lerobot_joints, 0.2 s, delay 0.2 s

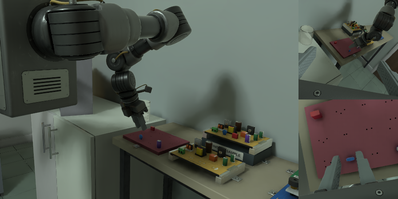R joints 99 5 -121 117 -73 -26 35, 492 -110 71, 41 -10 -91, -23 -97 0, 28. L joints -8 65 40 135 -56 30 -87, 387 312 333, 42 -86 -28, -86 -47 17, 110. Torso joints 807. Base. Camera -278 -702 387, 79 57 -21, 59 -81 3
{"right_j1.pos": 99.0, "right_j2.pos": 5.0, "right_j3.pos": -121.2, "right_j4.pos": 116.6, "right_j5.pos": -72.9, "right_j6.pos": -25.9, "right_j7.pos": 34.8, "right_grip.pos": 25, "left_j1.pos": -8.2, "left_j2.pos": 64.8, "left_j3.pos": 39.8, "left_j4.pos": 135.5, "left_j5.pos": -56.3, "left_j6.pos": 29.6, "left_j7.pos": -86.7, "left_grip.pos": 100, "t1.pos": 806.6, "forward.pos": 0.0, "left.pos": 0.0, "turn_left.pos": 0.0}

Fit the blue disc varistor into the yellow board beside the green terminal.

{"right_j1.pos": 94.7, "right_j2.pos": 4.2, "right_j3.pos": -123.9, "right_j4.pos": 113.0, "right_j5.pos": -70.4, "right_j6.pos": -30.0, "right_j7.pos": 32.4, "right_grip.pos": 25, "left_j1.pos": -8.3, "left_j2.pos": 64.7, "left_j3.pos": 40.0, "left_j4.pos": 135.3, "left_j5.pos": -56.4, "left_j6.pos": 29.7, "left_j7.pos": -86.9, "left_grip.pos": 100, "t1.pos": 806.6, "forward.pos": 0.0, "left.pos": 0.0, "turn_left.pos": 0.0}
